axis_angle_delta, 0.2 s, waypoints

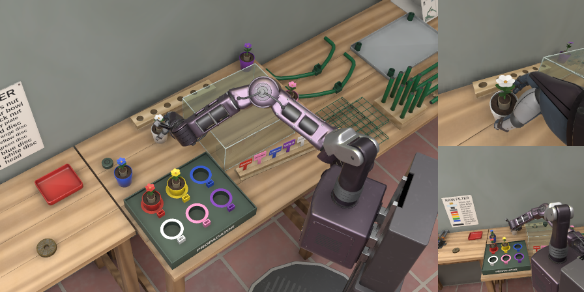R 673 -149 57, 56 11 -82, 20 -98 1, 63, tips 13 1 105, 20 77 105, 5 77 105, -8 34 55, -18 32 50. Base. Camera 28 824 1511, 25 -55 -80, -89 -45 3

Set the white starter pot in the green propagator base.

position: 0.5 0.1 -0.7; rotation: 0.03 -0.92 0.39 0.2; thumb: 0.0 0.0 0.0; index: 0.0 0.0 0.0; middle: 0.0 0.0 0.0; ring: 0.0 0.0 0.0; little: 0.0 0.1 0.0
base: 0.0 0.0 0.0
